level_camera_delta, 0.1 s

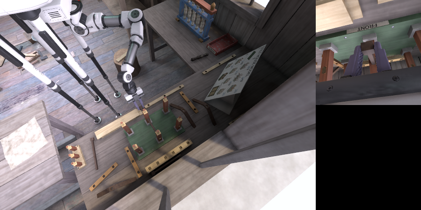R -167 848 397, 28 85 -45, 85 0 53, 23. Base. Camera 956, -6 90 43, 100 6 0

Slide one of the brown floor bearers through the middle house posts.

R500500500500500500477 B500500500
